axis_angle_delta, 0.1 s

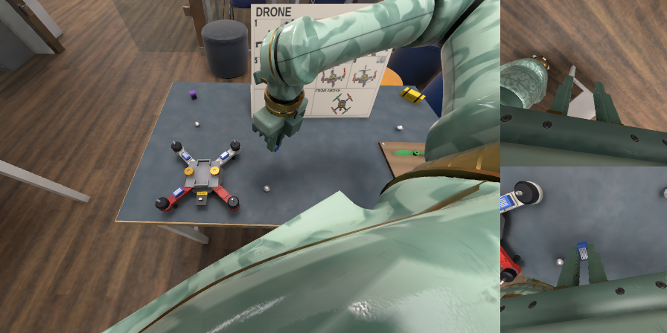R 349 -210 96, 1 -1 -100, 22 -98 1, 13. L 438 519 121, 0 0 -100, 100 3 0, 31. Base. Head -29 60. Camera 150 -32 435, 44 -24 -87, -48 -88 0

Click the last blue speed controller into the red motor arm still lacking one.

right position: -0.9 5.3 0.3; rotation: 0.08 0.17 0.98 1.8; gripper: 0.0
left position: 0.0 0.0 0.0; rotation: -0.98 -0.20 0.06 0.1
base: 0.0 0.0 0.0
head: 0.1 0.0
